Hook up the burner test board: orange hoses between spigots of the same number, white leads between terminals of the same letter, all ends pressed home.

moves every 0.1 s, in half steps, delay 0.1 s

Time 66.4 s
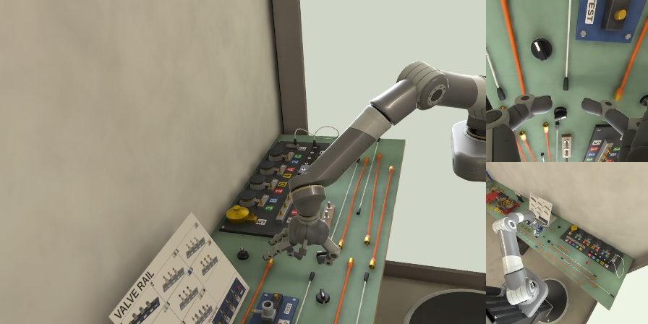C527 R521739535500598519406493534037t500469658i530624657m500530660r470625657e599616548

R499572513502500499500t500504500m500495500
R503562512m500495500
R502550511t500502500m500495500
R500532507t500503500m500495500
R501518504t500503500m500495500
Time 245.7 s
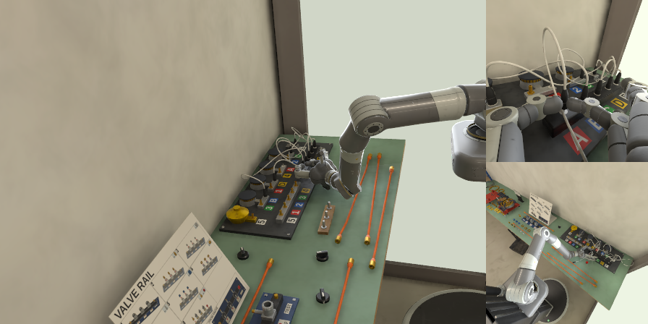C527 R534741695451509587587495549005t500481658i530594676m500509661r470594677e576648589

R500508500t500507496m500488493
Rt500508496m500487492
Rt500509495m500485491
Rt500510494
hold
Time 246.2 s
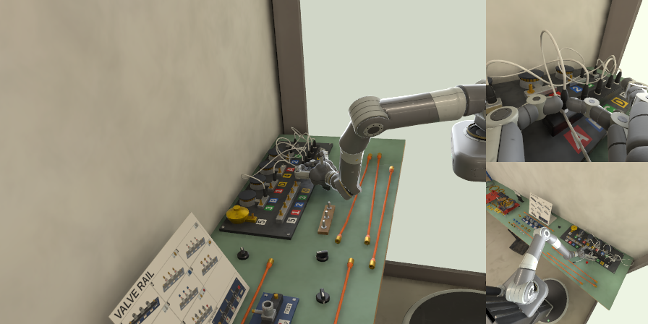C527 R534741695451509587587495549005t500481658i530594676m500509661r470594677e576649589

hold
R500502500t500507496m500488493
R500500500t500503499m500496498
Rt500499500m500501500
R500500500497498499500t500498500m500502500
R499496503487494492500t500496500m500504500
R498492504477490484500t500495500m500505500
R498492504472488480500t500493500i500515492m500512500r500515492
R498494504472486480500t500497499i500519489m500510499r500517491
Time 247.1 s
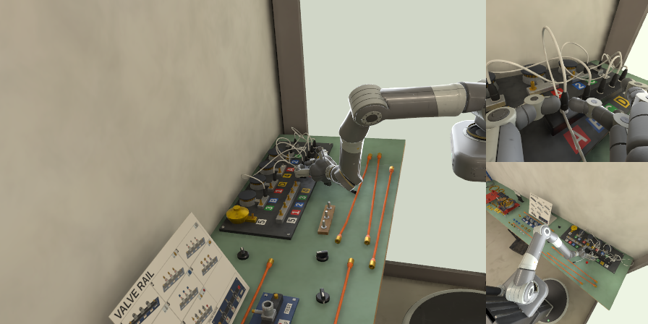C527 R533741696447526581583495556015t500476659i530597675m500515661r470597675e577636594

R498494504472486480500t500500499i500523485m500507499r500517490
R498492504471488479500i500516489r500516489
R498492504471488479500i500511492r500513490
R498492504471486479500i500506495r500510492
R498494504469486480500i500503497
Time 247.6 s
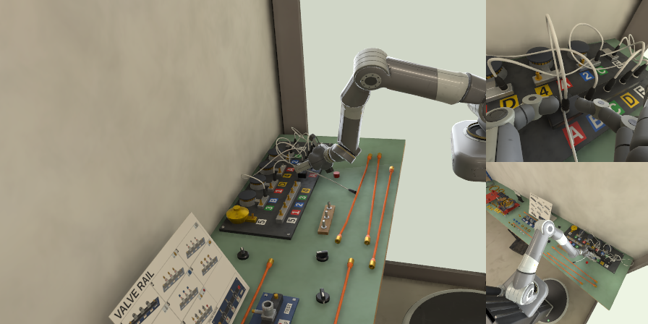C527 R532740696446555564574495567022t500476657i530622659m500522660r470621660e584614609

R498494504472486480500r500504496
R498494504482492488500r500502498
Ri500501499
Rr500503497
hold
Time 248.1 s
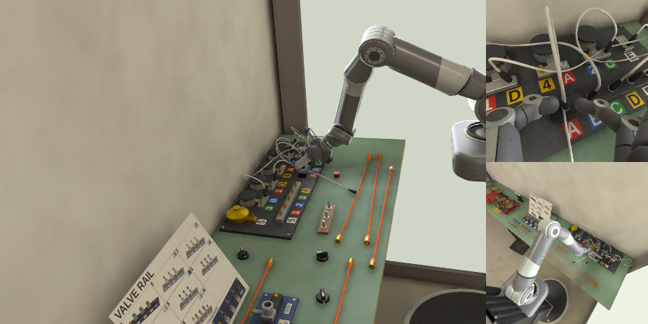C527 R532739696449568552570498571022t500476657i530624657m500522660r470622659e590605620

Rt500504500m500496500r500503498
Rt500505500m500495500
R498498501
Rt500503500m500495500
Rt500503500m500495500
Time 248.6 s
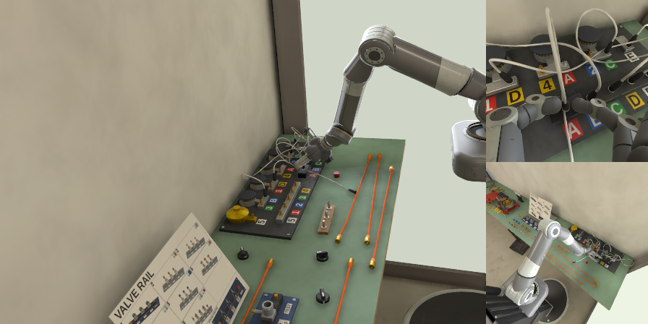C527 R532739697448568552570498571013t500481658i530624657m500517660r470624657e590605620

Rt500503500m500495500
Rt500499500m500495500
Rm500499500
Rt500508495i500497503m500486491r500497503
Rt500519488i500494505m500473479r500493506
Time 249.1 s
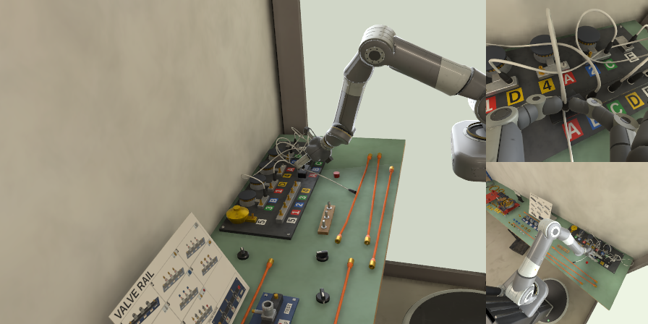C527 R532739697448568552570498571006t500481657i530624657m500511659r470624657e590605620

Rt500526482i500493506m500465470r500493506
R499500498t500524483i500492506r500492506
Rt500525483i500492506m500463469r500492506
Ri500492506r500492506
Ri500492505m500462468r500492505
